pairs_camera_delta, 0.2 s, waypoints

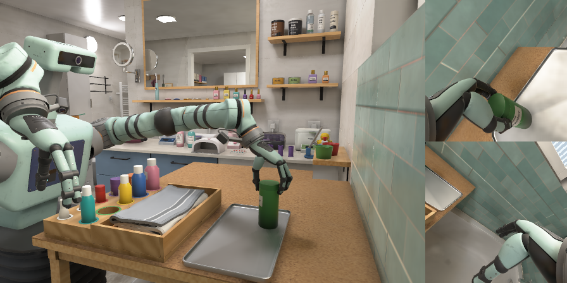R -230 72 426, 0 99 13, 79 8 -60, 81, tips 13 -11 103, 18 89 104, 4 90 106. L 138 113 702, 0 99 14, -87 -7 49, 41, tips 12 -11 104, 18 -65 105, 3 -64 105. Base. Camera 307, 0 -99 -14

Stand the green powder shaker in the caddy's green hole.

R: position x=+0 y=+0 z=+0 thumb thumb_x=+0 thumb_y=+0 thumb_z=+1 index index_x=+0 index_y=+0 index_z=+0 middle middle_x=+0 middle_y=+0 middle_z=+0 | L: position x=-2 y=-8 z=-1 grip=-15 thumb thumb_x=+1 thumb_y=-19 thumb_z=-3 index index_x=-1 index_y=+14 index_z=-3 middle middle_x=+0 middle_y=+7 middle_z=-2 | base forward=+0 left=+0 turn_left=+0.0
